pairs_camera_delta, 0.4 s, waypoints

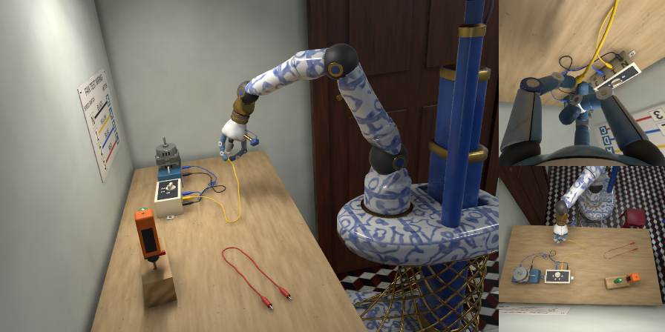R -81 -26 1398, -31 84 44, -90 -12 -42, 11, tips 0 -19 138, -18 -10 95, 1 1 142. Base. Camera 664, -10 -92 -39

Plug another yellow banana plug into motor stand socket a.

position x=-31 y=-3 z=+51 rotation rx=+10.9 ry=-24.5 rz=-11.3 grip=+2 thumb thumb_x=+0 thumb_y=+9 thumb_z=-5 index index_x=+0 index_y=+0 index_z=+1 middle middle_x=+2 middle_y=-14 middle_z=-6 | base forward=+0 left=+0 turn_left=+0.0
